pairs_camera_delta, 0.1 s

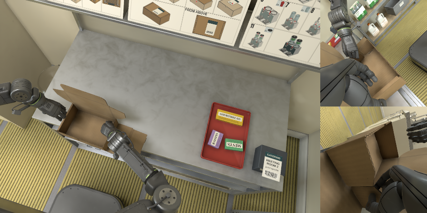R -226 107 1107, 18 -11 98, -93 -35 13, 0, tips 15 34 91, 16 45 92, 6 38 51, -9 36 47, -19 35 43. L -465 44 1025, -19 32 93, -92 -39 -6, 35, tips 13 -16 105, 18 -63 105, 3 -63 105, -11 -64 102, -23 -65 91. Base. Camera 1829, 2 -39 -92

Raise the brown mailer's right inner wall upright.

R: position x=+1 y=+0 z=+3 rotation rx=-0.2 ry=-0.1 rz=+0.1 thumb thumb_x=+5 thumb_y=+18 thumb_z=-14 index index_x=+3 index_y=-11 index_z=-7 middle middle_x=+0 middle_y=-1 middle_z=+1 ring ring_x=+0 ring_y=+0 ring_z=+0 little little_x=+0 little_y=+0 little_z=+0 | L: position x=+12 y=+2 z=+1 rotation rx=+0.3 ry=-1.2 rz=-0.3 grip=+1 thumb thumb_x=+0 thumb_y=+0 thumb_z=+0 index index_x=+0 index_y=+0 index_z=+1 middle middle_x=+0 middle_y=+0 middle_z=+0 ring ring_x=+0 ring_y=+1 ring_z=+0 | base forward=+0 left=+0 turn_left=+0.0
